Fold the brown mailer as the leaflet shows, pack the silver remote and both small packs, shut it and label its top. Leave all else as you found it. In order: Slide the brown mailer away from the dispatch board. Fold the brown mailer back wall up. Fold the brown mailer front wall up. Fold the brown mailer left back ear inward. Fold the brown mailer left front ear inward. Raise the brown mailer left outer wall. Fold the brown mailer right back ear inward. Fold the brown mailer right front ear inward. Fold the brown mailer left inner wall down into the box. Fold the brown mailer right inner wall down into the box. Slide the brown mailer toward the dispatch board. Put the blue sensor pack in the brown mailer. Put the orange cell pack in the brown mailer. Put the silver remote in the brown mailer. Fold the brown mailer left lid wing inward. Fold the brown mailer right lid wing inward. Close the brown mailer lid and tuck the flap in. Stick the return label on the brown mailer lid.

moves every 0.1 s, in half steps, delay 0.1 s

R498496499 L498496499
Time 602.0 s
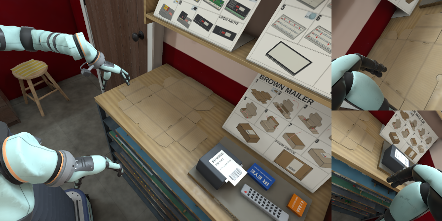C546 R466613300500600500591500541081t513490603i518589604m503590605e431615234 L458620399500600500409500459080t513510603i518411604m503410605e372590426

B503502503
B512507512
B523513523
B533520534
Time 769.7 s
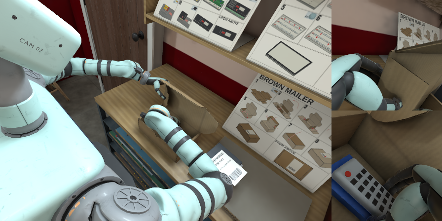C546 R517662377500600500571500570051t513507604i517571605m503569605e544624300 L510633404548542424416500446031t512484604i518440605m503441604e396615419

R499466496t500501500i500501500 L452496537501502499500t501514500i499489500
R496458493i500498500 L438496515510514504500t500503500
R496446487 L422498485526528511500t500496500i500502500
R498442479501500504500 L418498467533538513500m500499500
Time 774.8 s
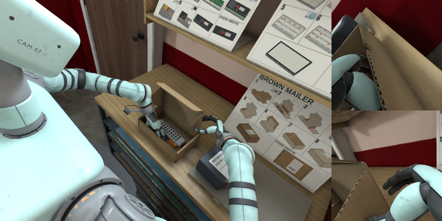C546 R544633365426543551555497583052t512506605i517571605m503570605e549628252 L499667374501600499428502569050t513492604i518430605m503429605e414625413

hold
hold
Rt502501500 Lt498494500
R497498506499500501500t501502500i500496500m500496500
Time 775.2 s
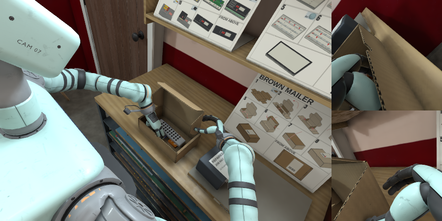C546 R544633365426543551555497583052t513506605i517571605m503570605e549628252 L499667374501600499428502569050t513493604i518430605m503429605e414625413

R494498514497500503500t500508500i500491500m500491500
R492498520497500503500t500511500i500488500m500488500
R492496523497500503500t499511500i500488500m500488500
R493496524496500504500t499511500i500489500m500490500
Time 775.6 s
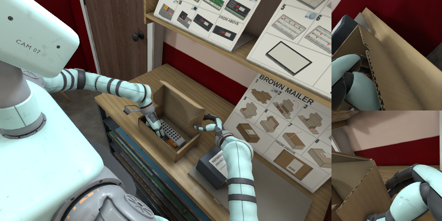C546 R543633368425542550555499584037t513511605i517561605m503561605e549627255 L499667374501600499428502569050t513492604i518430605m503429605e414625413

R493498524496500504500t499498500i500499500m500495500 Lt499494501
R493498524496502504500t500502499i500498499m501500500
R492496523496502504500t501507498i500497498m500500499
R492496520497500503500t501509499i500494499m500499500
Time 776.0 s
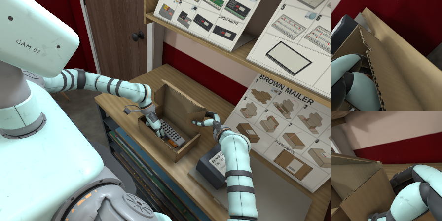C546 R541633373423541549555504583029t512514604i517556605m504555605e551626260 L499667374501600499427502569050t513493605i518430605m503429605e414625413

R496496513499500501500t501508499 Lt498493500
Ri500496500m500498500
Rt501507499i500496499m500497499
Rt502508499i500495499m500496499
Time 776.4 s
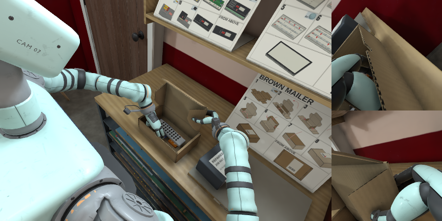C546 R541633374423541548555505583021t512519604i517551605m503553605e551626262 L499667374501600499428502569050t513492605i518430605m503429605e414625413

Rt502509499i500494499
Rt502509498i500493498m500497499
Rt501510498i500492498m500497500
Rt501510498i500492498m500496500
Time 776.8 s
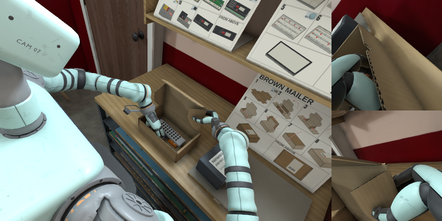C546 R541633374423541548555505583013t512524603i518548604m503550604e551626262 L499667374501600499427502569050t513492605i518430605m503429605e414625413

hold
Rt501506499m500497500
Rt500502500i499497500
Rt500501500
R501498499t500499500i500498500
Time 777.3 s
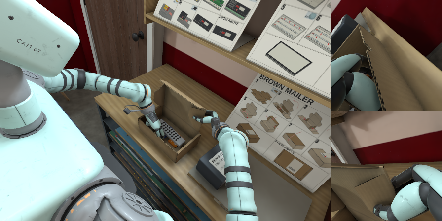C546 R541633374423541549555505583006t513527604i517545605m503546604e551626262 L499667374501600499428502569049t513492605i518430605m503429605e414625413

R501500499i500499500m500500501
hold
Rt500503499i500497499m500499500
Rt500503500i500498500
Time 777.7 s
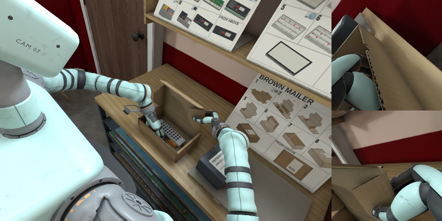C546 R541633374423541549555505583009t513524604i518546605m503546605e551626262 L499667374501600499428502569049t513492605i518430605m503429605e414625413

Rt499502500m500499500
Rt500501500i500499500
R501498499t500500499i500500499m500501500
R503498497t500499500i500501500m500502500 Lt498495499
R504498496t500499500i500502500m500503500
Rt500499500i500503500m500503500
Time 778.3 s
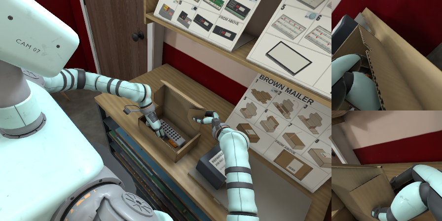C546 R541633374423541548555505583013t513522604i518547606m503547605e551626261 L499667374501600499428502569049t513492604i518430605m503429605e414625413

R504498496t500497499i500504499m500504500 Lt498495500
R517498483t500491499i500514499m500513500 L499504499
R534498466t500485499i500521498m500517500 L500488500
R541490456500500497500t500484500i499517500 L500470500t498495501e496494504
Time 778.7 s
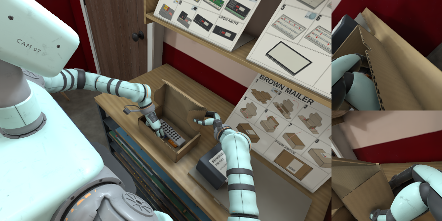C546 R544633371423541549555505583028t513515604i518556605m503555605e551625258 L499667374502600499428502569048t512490604i518430605m503429605e414625413

R539480452500500494500t500492500i500508500m500509500 L497454500t501501500e499486510
R522446449497498480500t500501501i500501501e515460462 L492436503t502504500e500470517
R504406450494496460500t500506500e529426462 L487420507
R487390470493496448500t500506500e537408477 L479418519497498500500t501503500
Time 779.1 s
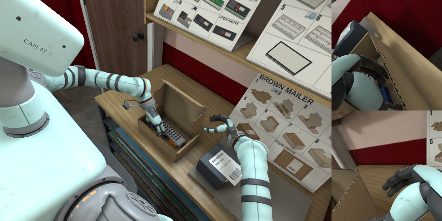C546 R552628362426547548555502583050t513505604i518568605m503567605e553620251 L499658374503600498428503569047t512489604i518430605m503429605e414622416

R472398497490496445500e537410508 L469430534494494500500
R458412529490496445500e534424545 L458448554490490501500
R448428555493496445500e530442583 L445466570486486503500
R444446574493496445500e523456610 L445480575486484503500
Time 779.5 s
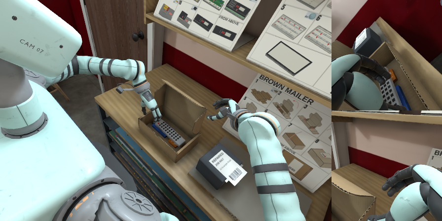C546 R548607360450576542550486585045t513510604i518568605m503567605e561601252 L493642381503600494425506565049t513492604i518430605m503429605e406612421

R440460584493496448500 L457484575487484501500
R441480594494496452500 L478490568489486497500
R443500604494498458500 L498498559493488493500
R446514609496498462500 L510500555494488492500
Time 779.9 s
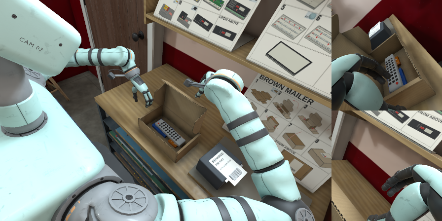C546 R535600381486592536538471588045t513510604i518568605m503567605e562591286 L484639399505599484417514554049t513492604i518430605m503429605e391608421

R446520609496498465500 L516502552494488492500
R450530580497498472500 L514502540497490494500
R458538537498498482500 L509500523499494496500
R473528507500498492500 L504498507
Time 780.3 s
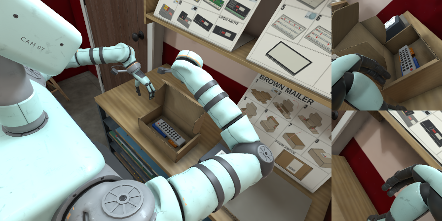C546 R524605402509594532529467590045t513510604i518568605m503567605e554592307 L487640410512597480414520547049t513492604i518430605m503429605e392610421

R490512496
L501496496
hold
hold
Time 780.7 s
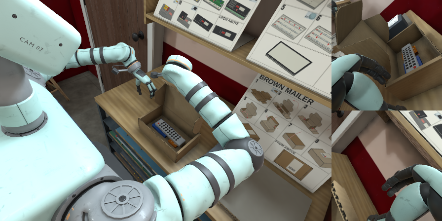C546 R522608402510594533528466590045t513510604i518568605m503567605e553593307 L487640410513597481414521547049t513492604i518430605m503429605e392610421

hold
hold
hold
R500498494
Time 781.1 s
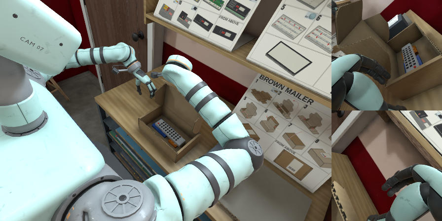C546 R522608402510594533528466590045t513510604i518568605m503567605e553593307 L487640411513597481414521547049t513492604i518430605m503429605e392610421

hold
hold
R487506485 L511500506t500501500i500499500
R476514470503500500500 L524502513t500503500i500497500m500497500
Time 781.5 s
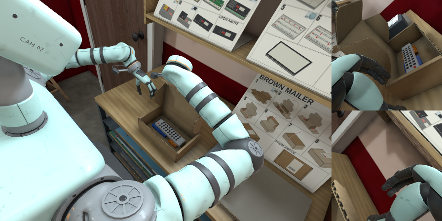C546 R522608402510594533528466590045t513510604i518568605m503567605e553593307 L488640411513597481414521547049t513492604i518430605m503429605e392610421

R470512465504500499500 L538504518
R467508462504500499500 L550506521
R466510463504500499500 L561510515506504503500
R467512465504500499500 L569514507510508507500
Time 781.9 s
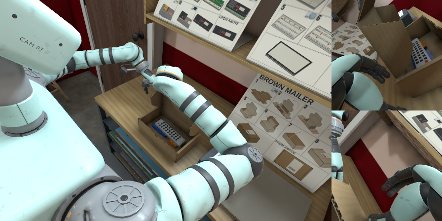C546 R514611394511593536528462588042t512513604i518568605m503567605e553598305 L499643416511598481415519548055t513494604i518427605m503427605e405611421

R467516465504500499500t500497501 L578520495513512510500
R467518465504500499500 L582524483516514510500
R467522465504500499500t501495501 L572526467513510507500
R469526469504500499500 L553528454509504506500
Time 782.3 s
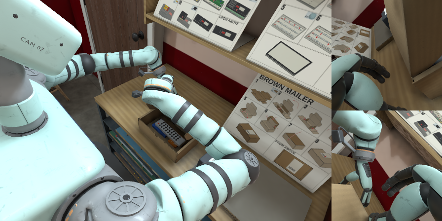C546 R508615387512591539527459587041t513514605i518568605m503567605e553601304 L514648414503599488418510557055t513494604i518427605m503427605e422611420

R469528469504500499500t500494500 L538528445
R470530470504500499500 L529528442
R473534473504500499500e491530492 L514518455
R474536475504500499500e493528490 L501506470
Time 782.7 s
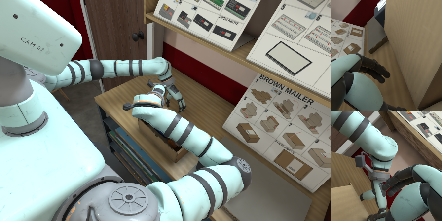C546 R501622381513589543527455585045t513510605i518568605m503567605e550610302 L522655403501600490418506557055t513494604i518427605m503427605e432614415

R476538476504500499500 L494500480
R479536479 L491500486
R487522487501500499500 L494498492
Rt499498500
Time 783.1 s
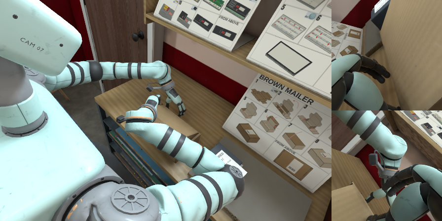C546 R497629377514589544527453584045t513510605i518568605m503567605e548616300 L521655400501600490418507557055t513494604i518427605m503427605e431615415

L499496499
Rt499499500
R501494499t499500500
R507478504
R511460511
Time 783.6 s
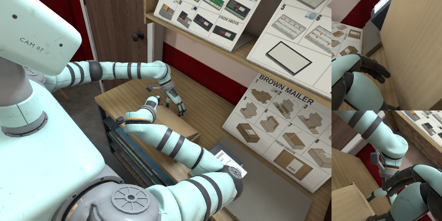C546 R497629377514588545527453584046t513509605i518568605m503567605e548617300 L521655400501600490418507557055t513494604i518427605m503427605e430615415

R509456508t499501500e510472510
R501464499t500501500e507478510
R487480485504500499500e499498504
R474498475
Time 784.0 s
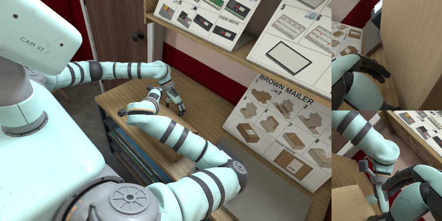C546 R499621378514588545527453584045t512510605i518568605m503567605e549612302 L521655400501600490418507557055t513494604i518427605m503427605e430615415

R474514475504500499500
R479528479504500499500
R487534485506500497500t501500500
R493536490508500497500
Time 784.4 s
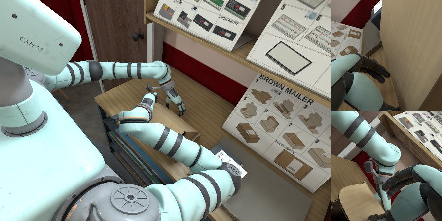C546 R495624374515587548526450583044t512511605i518568605m503567605e547617302 L521655400501600490418507557055t513494604i518427605m503427605e430615415

R500538497516500496500e507508479
R506536503520500494500e513500479
R511532508e513494484
R518528515499500501500e513486493
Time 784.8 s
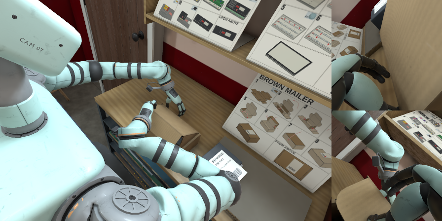C546 R494633373518580557524441577045t513510604i518568605m503567605e547620298 L521655400501600490418507557055t512494604i518427605m503427605e430615415

R519524521487500504500e511478503 Lt501501500
R516522521477500506500
R509526511477500506500t499502500
R499528501483500506500t498503500
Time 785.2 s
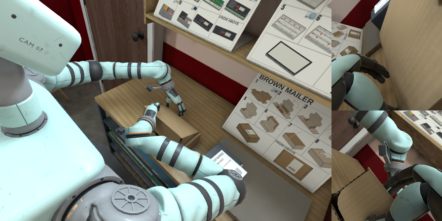C546 R498640377515587548526450583046t514509605i518568605m503567605e549617298 L521655400501600490418507557055t511495604i518427605m503427605e430615415

R497516497490500504500t498504500 Lt502501501
R499504499t498505500i500497500m500499500 Lt503501501
Rt499509499i500494499m500497499
Lt504500500
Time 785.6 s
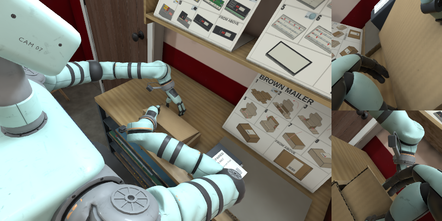C546 R498643377513590543527455585048t515508605i518569605m503568605e549617298 L521655400501600490419507558056t511496605i518427605m503427605e431615415

R500500500496500501500t499507500i500496500m500498500
R496500496484500504500t499502500i500499500m500500501 Lt505500500
R493500493472498509500t500499500i500501500m500501500e500480523
R489502494465498510500i500501500m500501500e499476530
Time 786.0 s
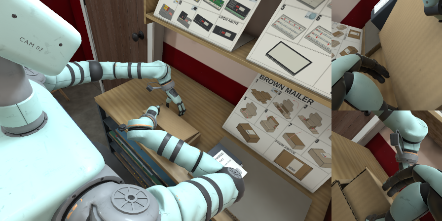C546 R497643376511593535528463588046t515509605i518568605m503567605e549617299 L521655400501600490419507558056t512496605i518427605m503427605e431615415

R486502497465500510500t500498500e493478533
R483502500466500512500t500501500
R482504504466500512500t500501500 Lt501499500
R487508504465500510500 Lt500499500
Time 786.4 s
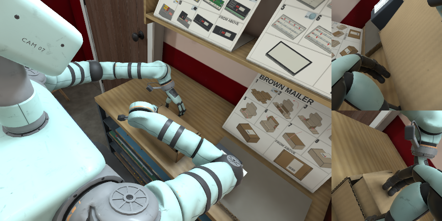C546 R494645376502600507530493595048t515508605i518569605m503568605e547611308 L521655400501600490418507557056t515496605i518427605m503427605e430615415

R493508504468500510500
R496508504473500510500 Lt499499500
R500508503479500507500 Lt498499500
R500506500487500504500i500500501
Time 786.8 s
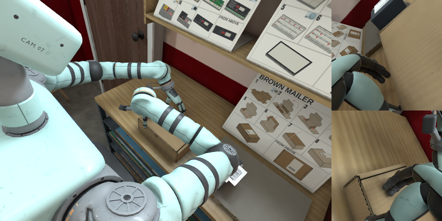C546 R493647376496599487530514594047t515508604i518569605m503568605e545608312 L521655400501600490418507557056t515495605i518427605m503427605e430615415

R500506497
Lt499500500
hold
hold
